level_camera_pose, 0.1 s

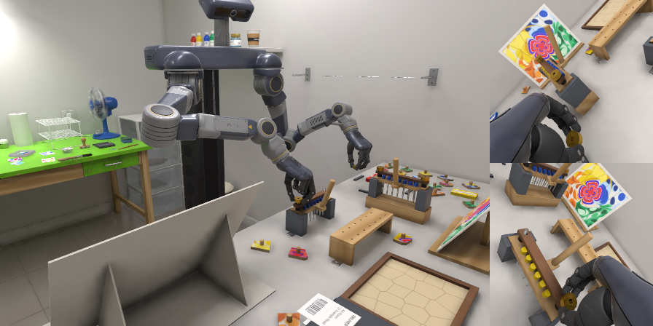R 164 396 910, 0 100 0, 95 0 -30, 18, tips 16 29 124, 24 61 125, 6 63 126, -10 43 56, -22 42 51. L 440 388 1208, 0 100 0, -49 0 87, 16, tips 15 -29 124, 24 -59 125, 6 -61 125, -10 -43 56, -22 -42 51. Base. Camera 509, 0 29 96, 100 1 0
R541599478500600500595500470018t500500500i500500500m500500500r500500500l500500500 L610597552500600500451500587016t500500500i500500500m500500500r500500500l500500500 B500500500

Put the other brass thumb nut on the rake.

R541599478500600500600500500022t499497500i500503500m500503500r500499500 L605596546500600500446500584001t500480494i499507498m500513494r500501501l501501501
